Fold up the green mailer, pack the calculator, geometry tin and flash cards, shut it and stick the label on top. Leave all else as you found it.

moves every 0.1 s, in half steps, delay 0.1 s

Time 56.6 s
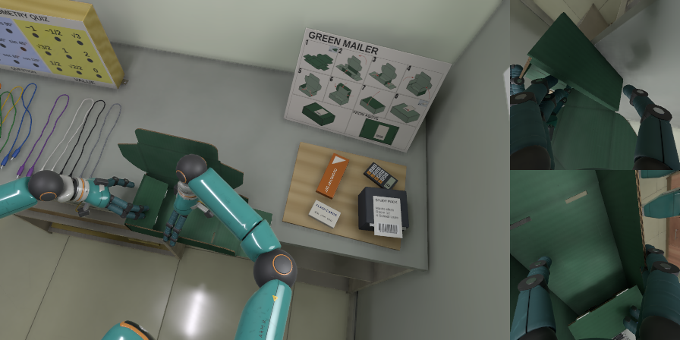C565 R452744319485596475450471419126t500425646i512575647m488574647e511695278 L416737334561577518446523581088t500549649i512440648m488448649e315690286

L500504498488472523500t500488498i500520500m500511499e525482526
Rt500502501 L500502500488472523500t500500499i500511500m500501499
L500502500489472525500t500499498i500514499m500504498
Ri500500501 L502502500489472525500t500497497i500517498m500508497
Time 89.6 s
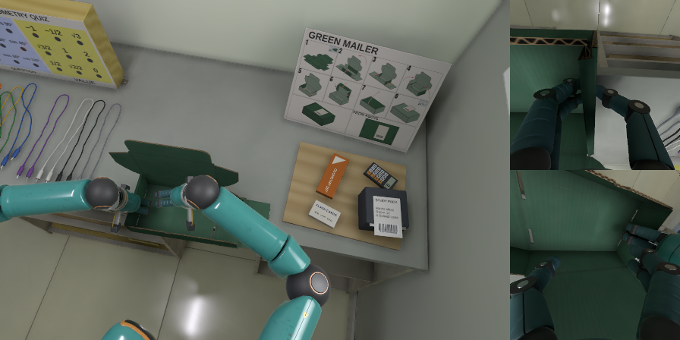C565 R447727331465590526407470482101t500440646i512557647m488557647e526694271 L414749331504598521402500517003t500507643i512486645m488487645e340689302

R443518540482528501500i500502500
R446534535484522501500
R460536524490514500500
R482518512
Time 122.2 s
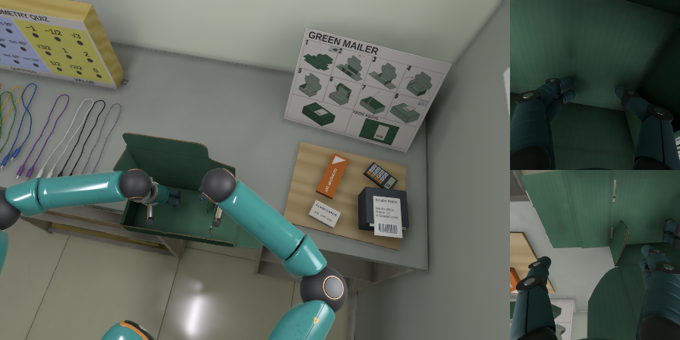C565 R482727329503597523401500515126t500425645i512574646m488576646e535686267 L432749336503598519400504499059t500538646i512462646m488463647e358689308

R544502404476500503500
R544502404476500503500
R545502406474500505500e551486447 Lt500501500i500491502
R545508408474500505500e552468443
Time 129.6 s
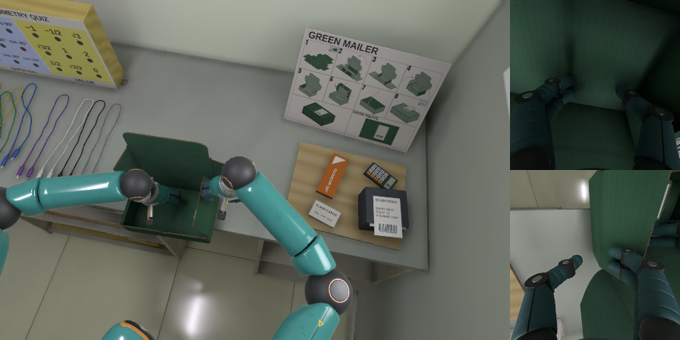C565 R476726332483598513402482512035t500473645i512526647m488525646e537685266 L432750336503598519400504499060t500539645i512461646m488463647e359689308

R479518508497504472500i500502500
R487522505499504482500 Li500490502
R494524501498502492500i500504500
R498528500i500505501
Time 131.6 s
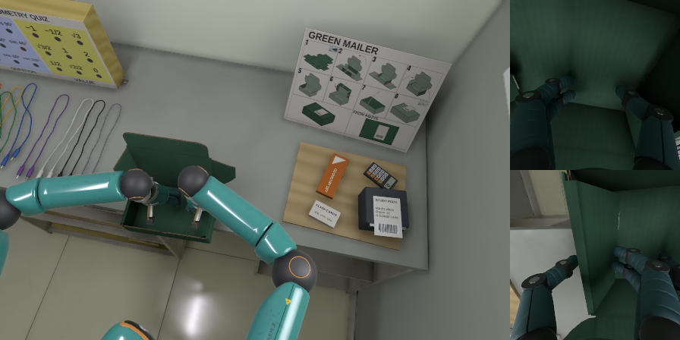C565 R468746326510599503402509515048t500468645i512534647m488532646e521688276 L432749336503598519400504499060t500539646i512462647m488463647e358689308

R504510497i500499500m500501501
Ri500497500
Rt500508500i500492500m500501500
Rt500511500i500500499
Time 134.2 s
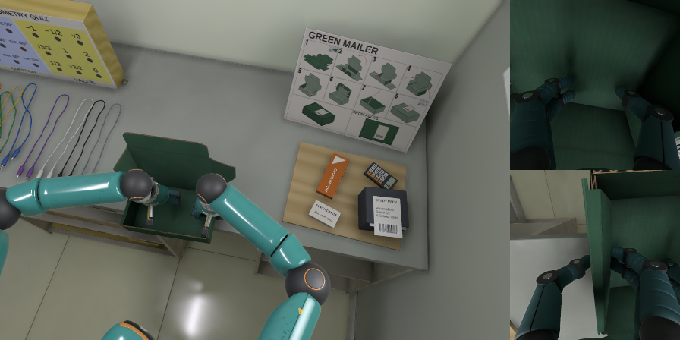C565 R470749325496600504401495514022t500490643i512528646m488528646e528693270 L432749336503598519400503499060t500539646i512461646m488463647e359689308

R502498500t500513494i500483495m500483496
R500494498
Rt500515493i500481495m500482495 Li500493502
Li500493502
Rt500517492i500481495m500482495
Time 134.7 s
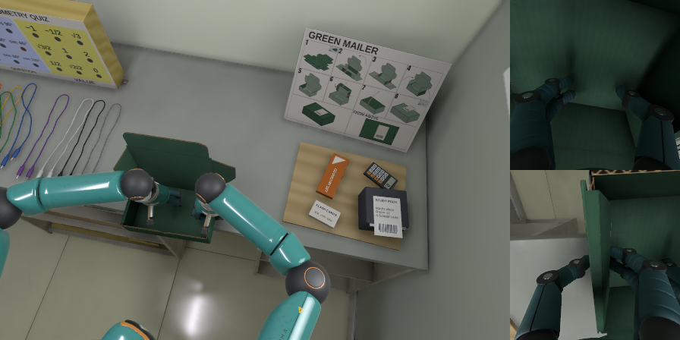C565 R470749325497600504401496514021t500489643i512527646m488527646e528692271 L433750336503598519400503499060t500539646i512462646m488463647e359689308

Rt500519491i500481494m500482494
R500496500498500500500t500520490i500481493m500482494
hold
Rt500520489i500482493m500482494
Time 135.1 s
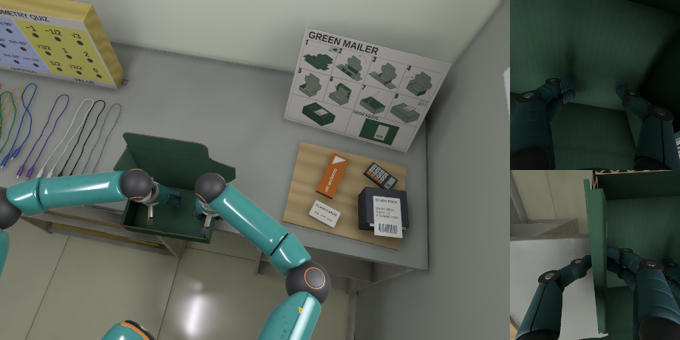C565 R470749324497600503401497515013t500492643i512522646m488522645e528692271 L433749336503598519400503499060t500540646i512462646m488463647e359689308

Rt500520489i500483494 Lt500501500
Rt500520490
Rt500520489i500488496
R496498501508500500500t500521489m500488496 Lt500500501
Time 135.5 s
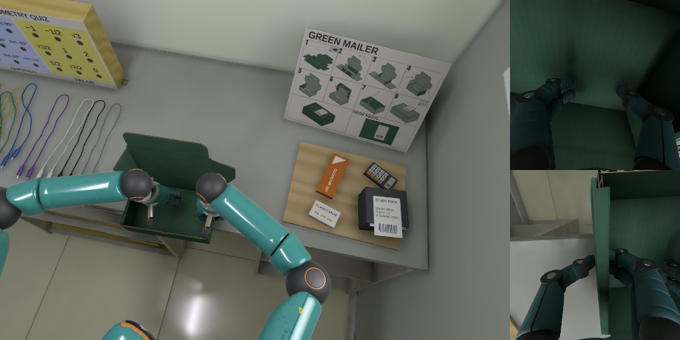C565 R471749324497600503401497515004t500495643i512515644m488516644e528692271 L433749336504598519400504500060t500540646i512463647m488463647e358689308

R500504500520500498500t500521488i500487495 Lt500499500
R500508500526500495500t500520488m500487495 L496512499t500508500i500483501m500492500
R500512498524500495500 L498498500t500510500i500481500
R500512500518500499500 L505490503498504502500i500481500m500493500
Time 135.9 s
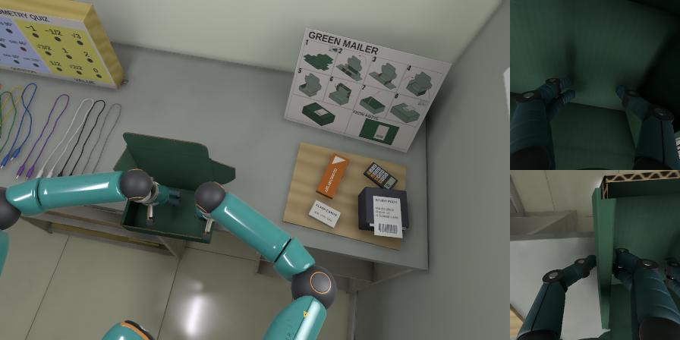C565 R471749324499599515401497514003t500496643i512516644m488517645e532693268 L432749336503598519400504499063t500541646i512461647m488461647e358689308

R500512500 L514490511498514502500t500511500i500482498m500488500
Rt500518490m500485494 L520494517498520500500t500516500i500488499m500481500
L522498518498522500500t500514499i500494499m500484499
L526500517498516502500t500504499i500503500m500494499
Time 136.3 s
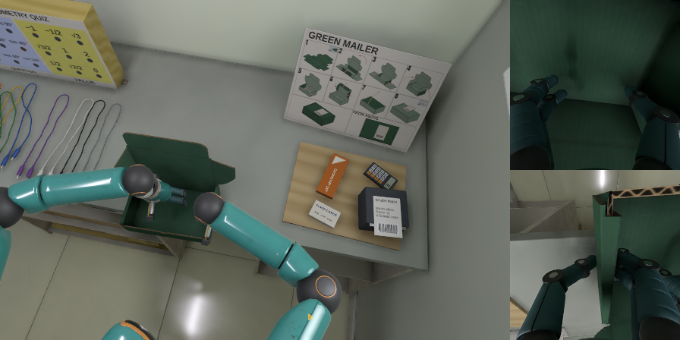C565 R471749324499597522401496514003t500496643i512517644m488517645e534693266 L435748339504598517401503510103t500559646i512436646m488442648e362688309

L535508513t500508500i500496500m500492499
L538514507t500506500i500497500m500495499
L531520502t500509501i500490501m500489500
L525518501t500516495i500483495m500482495
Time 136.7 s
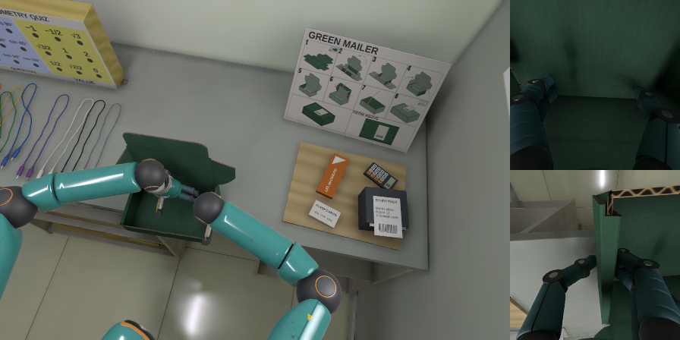C565 R471749324499597522401496514003t500496643i512517644m488517645e534693266 L442749341504599517401502515116t500567646i512434646m488435647e368689309

L522512498500500498500t500520490i500477488m500477488
L516512499499502494500t500523485i500478486m500481489
L507514503498502488500t500519486m500488492
Ri500486496m500484493 L501512504500502488500t500508494i500495496
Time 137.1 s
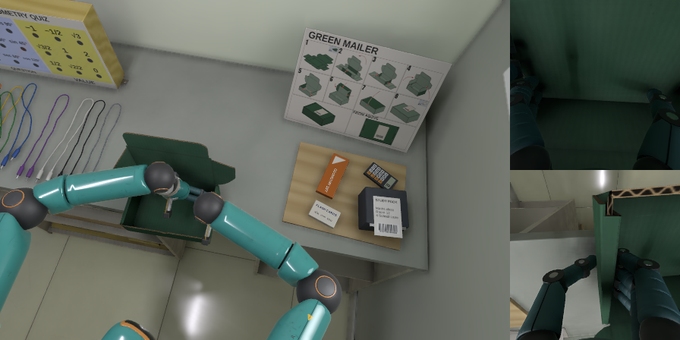C565 R471749324499597522401496514003t500496643i512517644m488517645e534693266 L446751341506598516401504516126t500588637i512412637m488412638e372691309

Lt500501500
Lt500499501i500501501
L498506502498500498500t500493505i500505503m500505503
Lt500488507i500508505m500508504
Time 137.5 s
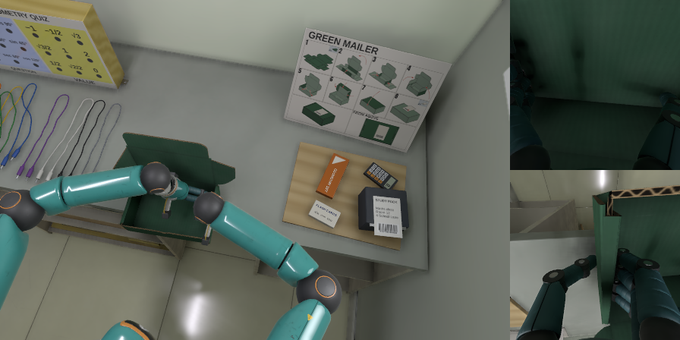C565 R471749324499597522401496514003t500496643i512517644m488517645e534693266 L447752341511598516402508517126t500597630i512408634m488408635e370692308

Lt500497502i500498499m500499499
L500508500499500496500t500497502
L502510502498500492500
L500510502498500492500t500499501i500496497m500495497
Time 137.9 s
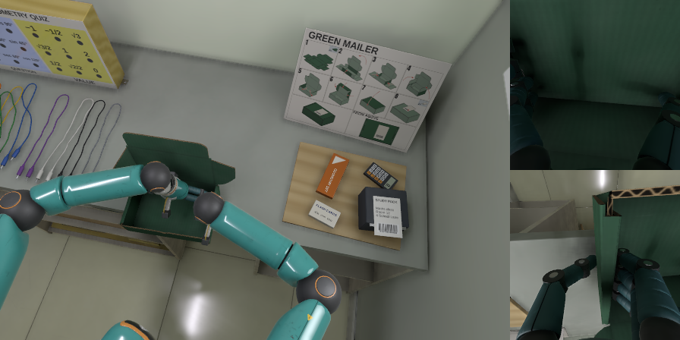C565 R471749324499597522401496514003t500496643i512517644m488517645e534693266 L447752341511598516402508516126t500596631i512409636m488410636e370692308

L498514502i500497498
Lt500497503i500496498
Li500496498m500496498
R498506500499500496500t500509495i500493498m500491496 Lt500496503i500496497
R495496497498500492500t500500501i500499500m500499500 L498514502t500496503i500495496m500496497
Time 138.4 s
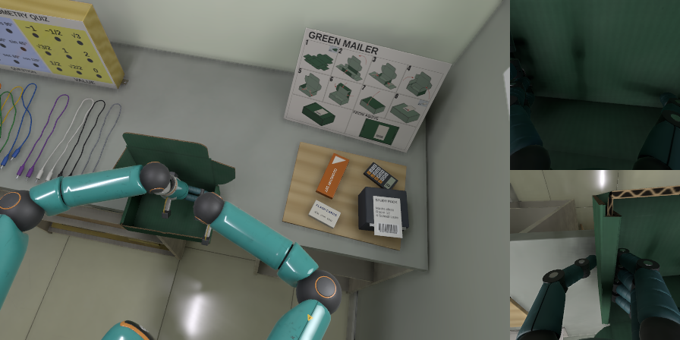C565 R471749324499597523401496514003t500497643i512517644m488517645e534693266 L447752341512598516402509516126t500597630i512407635m488407634e370692308

R495486495500500492500t500499500i500501500m500501500 Lm500495497
R497480494t500498499i500502500m500503500 Li500495496m500495496
R501464496500500500500t500501499i500500499m500501500 Lt500495503i500494496m500495496
R506444499496500501500t500500499i500501500m500502500 Lt500495504m500494496
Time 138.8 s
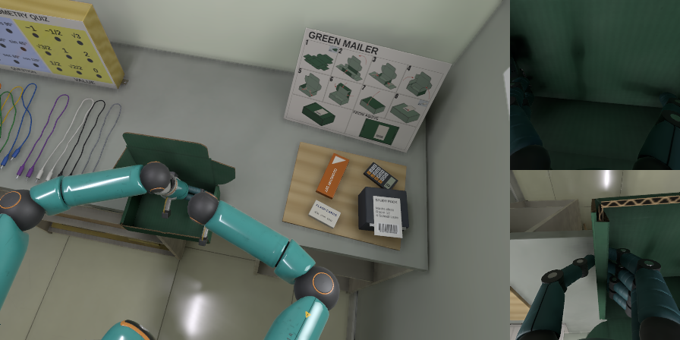C565 R471746323503597522401500514008t500493644i512518644m488519645e533692268 L447752341511598516402508516126t500597630i512407634m488407634e370692308

R511430504492500502500t500488501i500509501m500508500 Li500494496m500494496
R518422509484500503500t500475502i500522502m500519501
R524442510478500504500t500471502i500530501m500527500 Li500494496
R533482510474500505500i500518501m500516500
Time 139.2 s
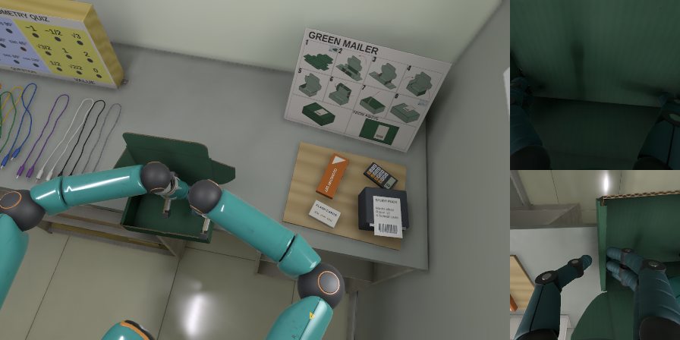C565 R473732323502599516401500515029t500482645i512528646m488528646e533684269 L446752341510598516402508516126t500596631i512406634m488406634e370692308

R532508506478500504500t500489500i500504500m500504500 Lm500494495
R517508505i500495500m500495500 Li500494495
Ri500492500
R498502502500500498500 Li500493495
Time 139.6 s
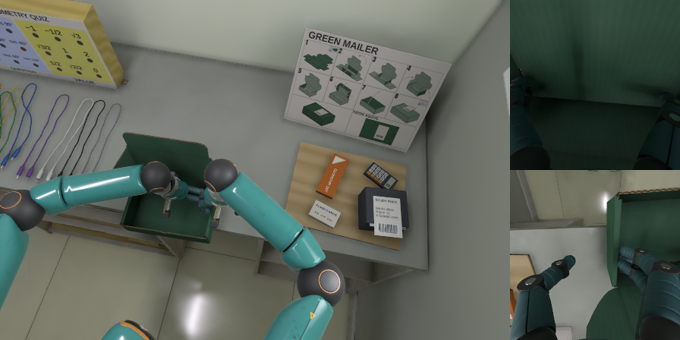C565 R479730324499600502401499515063t500462645i512543646m488541646e533683270 L446752341510598516402508516126t500596631i512406634m488406633e370692308

Ri500497500 Lm500493495
Li500493495
R502502500
R506504497
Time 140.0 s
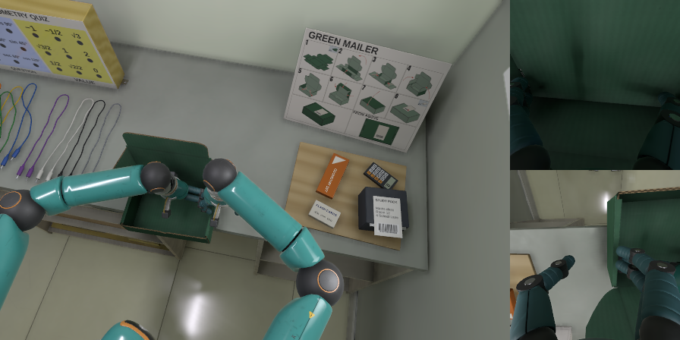C565 R479730324500600502401500515060t500461645i512538646m488539646e532683270 L446752341510598516402507516126t500596631i512405634m488405633e370692308

R506510497 Li500493494
R502516500 Lm500493495
R500518500
R500520502
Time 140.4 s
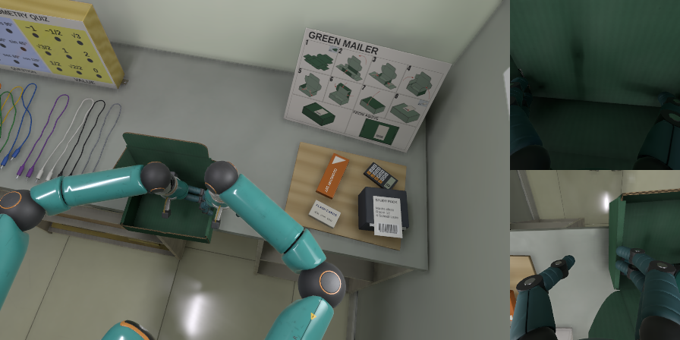C565 R479732323500600502401500515059t500461645i512538646m488538646e533684269 L446752341510598516402507516126t500596631i512405633m488405633e370692308

R502526502 Lt500497502
R504532501
R504534501497502496500m500501501 Li500492494m500492494
Ri500502502m500502502
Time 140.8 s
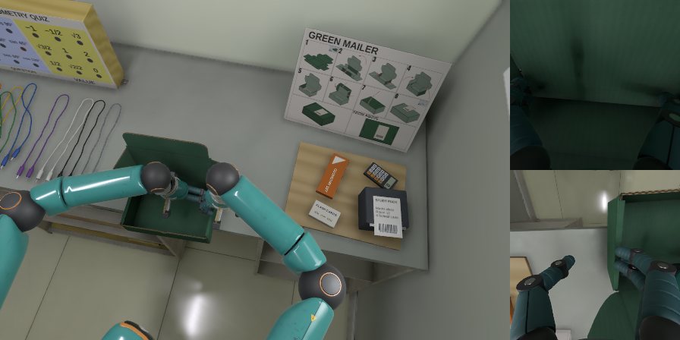C565 R479733323498600503401497514058t500461645i512537645m488537645e534684268 L446752341510598517402507516126t500596631i512405633m488405634e370692308

Ri500502503
Ri500503503
Ri500503503m500503503
hold
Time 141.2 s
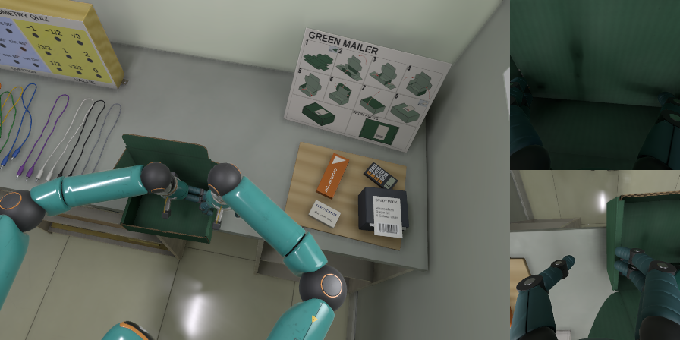C565 R479733323496600503401496514058t500461645i512537645m488537646e534685268 L446753341509598517401507516126t500595631i512405633m488405633e370692308

Ri500503503 Lm500492493
Ri500504503m500503502
hold
Rm500503502
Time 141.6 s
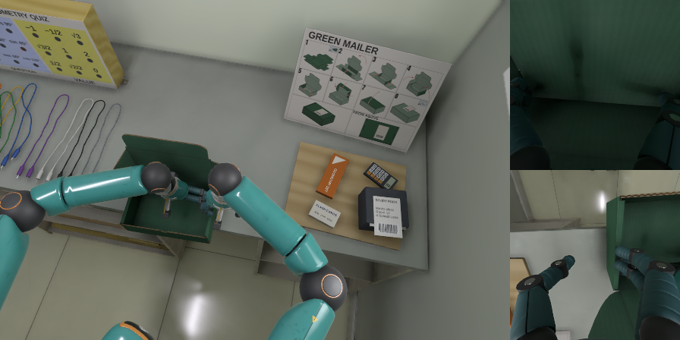C565 R479733323496600503401496514059t500461645i512537646m488537646e534685268 L446753341509598517401507516126t500596631i512405633m488405633e371692308

Rm500503502
Rm500504502 Lt500498502
hold
R504536499i500504502 L496504499498500498500
L487494494500498508500t500496503i500496497m500496497
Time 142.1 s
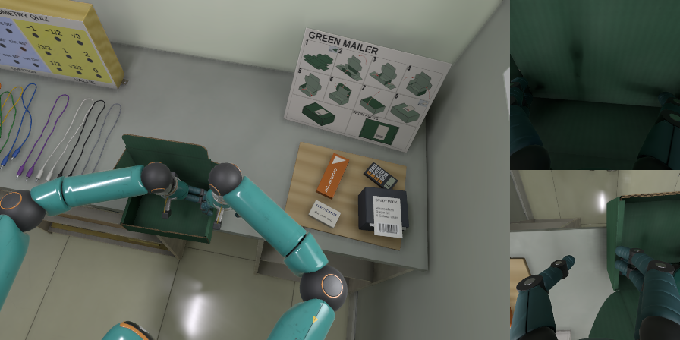C565 R479733323496600503401496514059t500461645i512538647m488538647e534685268 L446753341510598517401507516126t500596631i512405633m488406633e370692308

R504536501 L487490484500490508500i500502502m500503502
Ri500504502 L491490477498482502500t500493504i500508505m500508505
Rm500504501 L495494473498478500500t500490506i500512507m500511507
Ri500504502 L494496471498476502500t500503498i500501500m500500499
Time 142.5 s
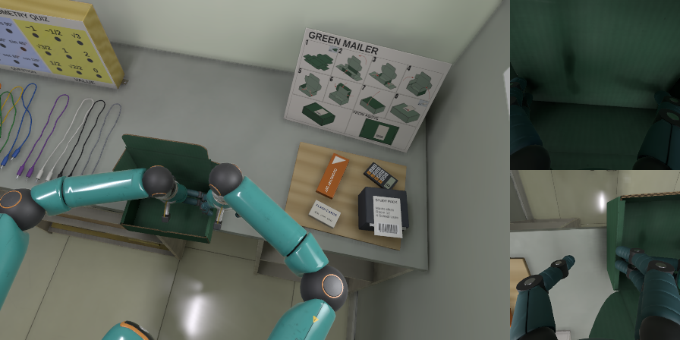C565 R479733323496600503401495514059t500461645i512538647m488538647e535685268 L444751337503599517400501509126t500591634i512406634m488407634e371691309

L495498473498470502500m500496497
L496500478498466500500
R502536500 L496502480498464500500e502500500
L497504482498464500500
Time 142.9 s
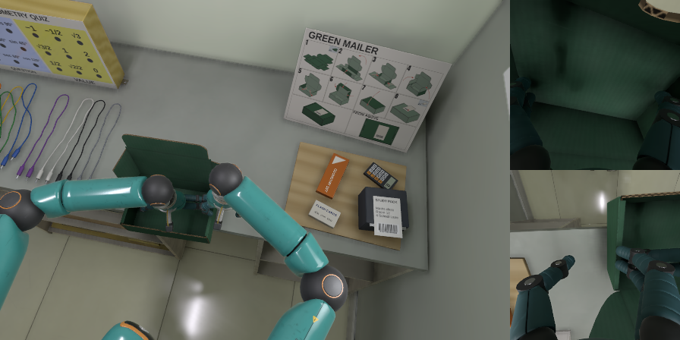C565 R479733323496600503401495514060t500461645i512538647m488538647e535685268 L442750331498599516401500487126t500593633i512408635m488408634e370691309

L498506488500466500500
L500508498500466500500
L500508502498468500500
L503508504498470500500
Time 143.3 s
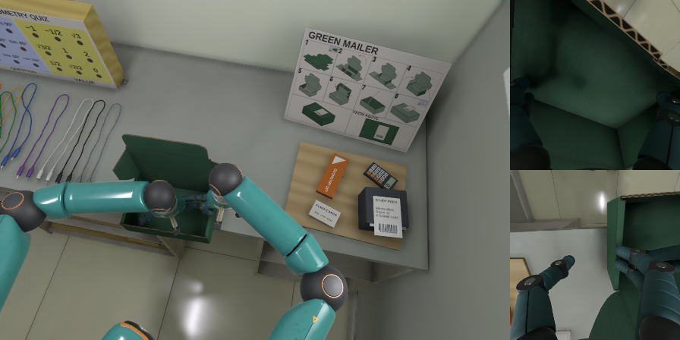C565 R479733323496600503401495514060t500461645i512538647m488538647e535685268 L442750328494599515408500461126t500594633i512407634m488407634e372692308

Ri500504502 L501518504500478500500
L501528504
L500526500
L500514500
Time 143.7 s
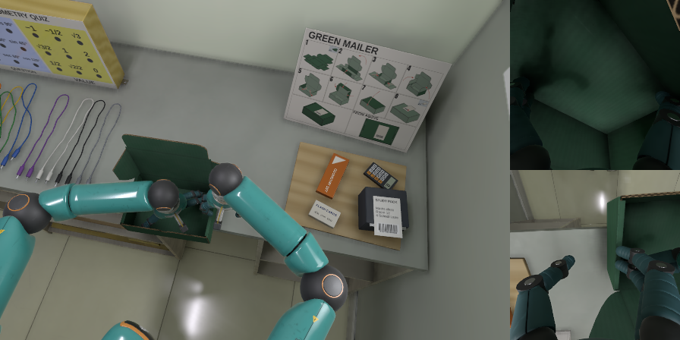C565 R479733323496600503401495514060t500461645i512538647m488538647e535685268 L442753328492599514415500447126t500593633i512406634m488407634e373695308

L500514500
Lt500501499
Li500501501
R502520500 Lt500501500
R502502502t500502500i500500501m500500501e492486510
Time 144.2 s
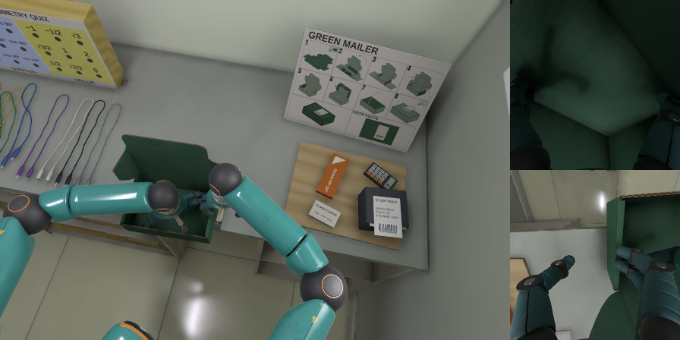C565 R479733323496600503401496515060t500461645i512539647m488539647e534685268 L442754328493599514415501447126t500594633i512406634m488407634e373695308

R506482501i500498500m500498500 Lt500501500
R512462500t500511498i500491498m500491498
R512464498t500521495i500483496m500483496 Li500501501
Rt500501501i500499500m500499500
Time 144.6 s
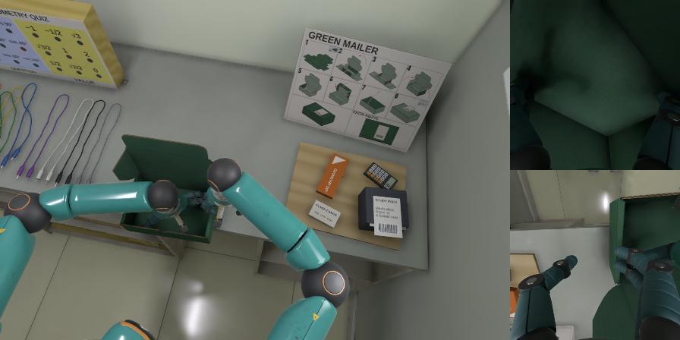C565 R481727323500600502401499515048t500468644i512533646m488533646e535681269 L442754328493599514415502447126t500594633i512407634m488407634e373695308

Ri500503501m500503501 Li500501501
hold
R500504502
hold
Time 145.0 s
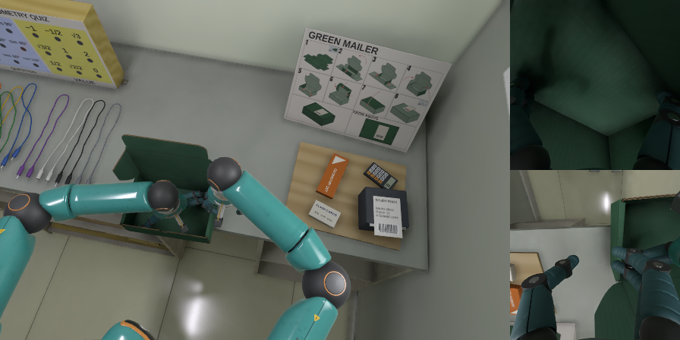C565 R481726323500600502401500515049t500467646i512533646m488533646e535680269 L442754328493599514415502447126t500594633i512407634m488407634e373695308

hold
R500506500
hold
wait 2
R513502512505498515500t500508499i500494500m500494500 L500514498
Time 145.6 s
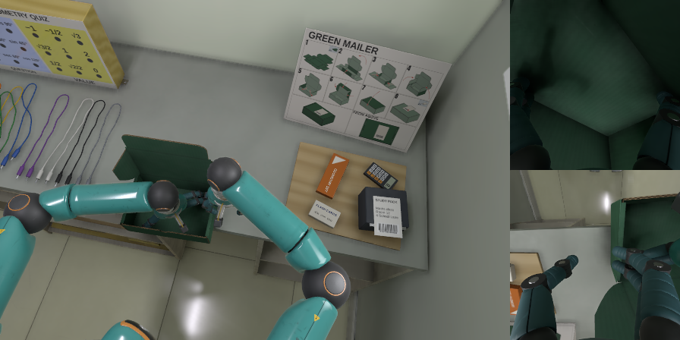C565 R481727323500600502401500515049t500466646i512533646m488533646e535680269 L442754328493599514415502447126t500594633i512407634m488407634e373695308

R525500524510498531500t500513499i500488500m500488500 L500516498t500500499
R534500528511498537500t500512500i500488500m500488500
R532500528511498537500t500505500i500495500m500495500 Li500502501
R530500529511498537500t500503500i500496500m500495500 L498516498
